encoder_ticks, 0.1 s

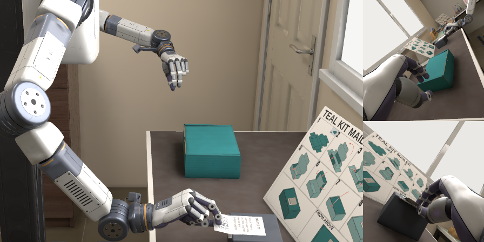R joints -27 60 -24 81 -108 -62 171, 419 -523 85, 88 -10 -46, 46 -5 89, 0, tips 15 41 123, 24 53 125, 6 52 125, -10 41 57, -22 41 51. L joints -18 65 -6 111 -48 48 90, 379 242 168, 16 -51 -85, -25 81 -53, 26, tips 15 -26 124, 24 -67 126, 7 -67 125, -10 -40 66, -21 -39 59. Torso joints 767. Base. Camera 240 -1583 720, 9 93 -35, 100 -8 3
1744,2736,1772,2971,822,1339,3996,0,15,41,123,24,53,125,6,52,125,-10,41,57,-22,41,51,1840,2788,1977,3314,1497,2600,3074,26,15,-26,124,24,-67,126,7,-67,125,-10,-40,66,-21,-39,59,767,0,0,2048

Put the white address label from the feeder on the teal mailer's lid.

1698,2765,1795,3015,850,1323,3978,0,16,51,119,23,48,123,5,44,121,-10,42,56,-22,41,51,1846,2787,1973,3311,1495,2601,3076,25,15,-26,124,24,-67,126,7,-67,125,-10,-40,66,-21,-39,59,767,0,0,2048
